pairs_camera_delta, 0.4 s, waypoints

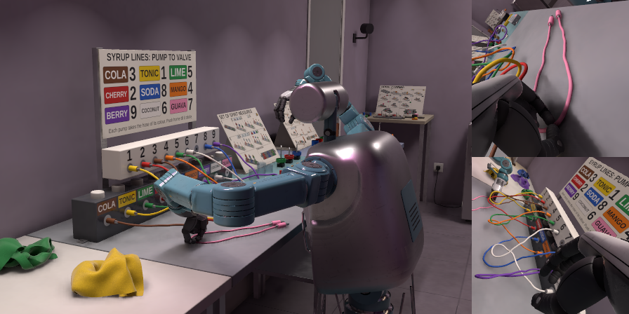R 195 -145 2089, -15 99 6, -87 -11 -48, 25, tips 15 27 124, 24 67 126, 7 67 125. L -119 248 1556, -7 97 24, -51 17 -84, 0, tips 17 -38 107, 19 -53 108, 6 -44 66. Base. Camera 520, 0 -98 -18

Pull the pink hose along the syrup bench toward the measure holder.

R: position x=+0 y=+0 z=+0 grip=-1 thumb thumb_x=+0 thumb_y=+0 thumb_z=+0 index index_x=+0 index_y=+0 index_z=+0 | L: position x=+12 y=-33 z=-25 rotation rx=+0.2 ry=-0.1 rz=+0.3 grip=+1 thumb thumb_x=+1 thumb_y=-10 thumb_z=-6 index index_x=+2 index_y=+9 index_z=-6 middle middle_x=+0 middle_y=-1 middle_z=-3 | base forward=+0 left=+0 turn_left=+0.0
